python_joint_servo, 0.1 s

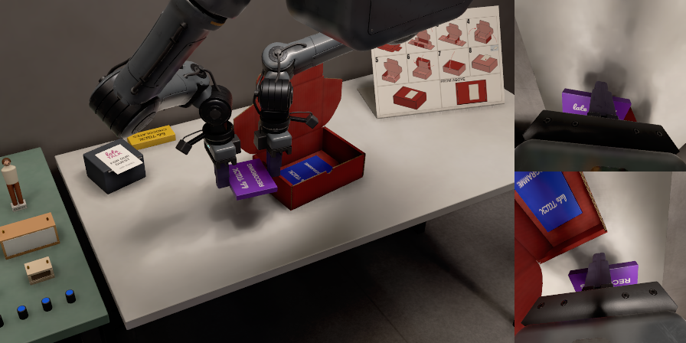R joints 28 11 -77 80 -66 -57 64, 272 14 120, 0 2 -100, -96 27 1, 0. L joints 27 32 -70 91 -64 -48 21, 309 137 122, -1 -3 -100, 96 -27 0, 0. Torso joints 687. Base. Camera -742 787 1045, 66 -47 -59, -59 -81 -1
right.servo_j([0.495, 0.193, -1.347, 1.402, -1.155, -0.987, 1.115])
right.gripper.move(0.000)
left.servo_j([0.464, 0.562, -1.217, 1.588, -1.113, -0.838, 0.359])
left.gripper.move(0.000)
torso.move(0.687)
base.move(0.000, 0.000, 0.000)

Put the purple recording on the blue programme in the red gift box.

right.servo_j([0.497, 0.193, -1.348, 1.410, -1.137, -0.980, 1.107])
left.servo_j([0.461, 0.562, -1.216, 1.594, -1.107, -0.825, 0.354])
base.move(0.001, -0.007, -0.006)
